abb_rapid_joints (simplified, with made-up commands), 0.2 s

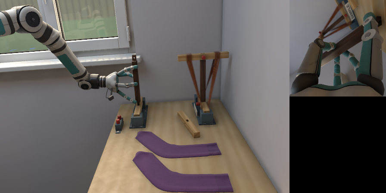R joints -44 76 72 -117 67 62, 736 369 189, 97 -20 -12, 20 98 0, 24, tips 0 -20 144, 94 -30 144, 13 15 145, -14 15 145, -89 -29 145. Torso joints 869. Base. Camera 550 -817 563, 18 92 -35, 97 -22 -8
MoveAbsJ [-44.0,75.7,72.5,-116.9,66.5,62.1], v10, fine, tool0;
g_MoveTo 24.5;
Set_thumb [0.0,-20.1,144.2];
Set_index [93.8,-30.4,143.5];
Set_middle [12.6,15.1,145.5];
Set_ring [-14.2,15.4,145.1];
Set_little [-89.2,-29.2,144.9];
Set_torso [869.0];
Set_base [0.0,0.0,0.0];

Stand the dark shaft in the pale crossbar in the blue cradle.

MoveAbsJ [-44.0,76.6,71.8,-117.1,66.8,62.3], v30, fine, tool0;
g_MoveTo 9.8;
Set_thumb [-1.0,8.6,122.5];
Set_index [93.7,-30.3,143.6];
Set_middle [7.6,-6.9,133.5];
Set_ring [-6.2,-5.6,133.1];
Set_little [-89.9,-29.7,144.2];
Set_base [0.0,-0.1,0.0];
